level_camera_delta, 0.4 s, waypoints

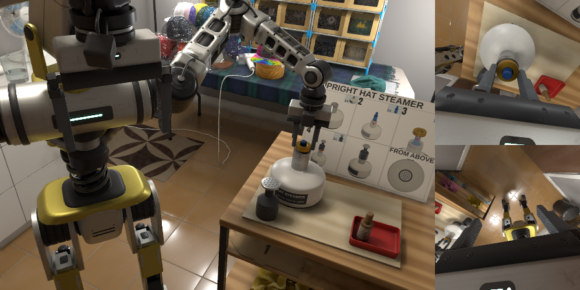R -120 241 408, 0 100 0, -91 0 -42, 110. L 263 546 880, 0 100 0, 95 0 -31, 42. Base. Camera 735, 2 54 84, 100 -3 0

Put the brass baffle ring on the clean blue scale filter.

R500500500 L500504500500500500490 B500500500
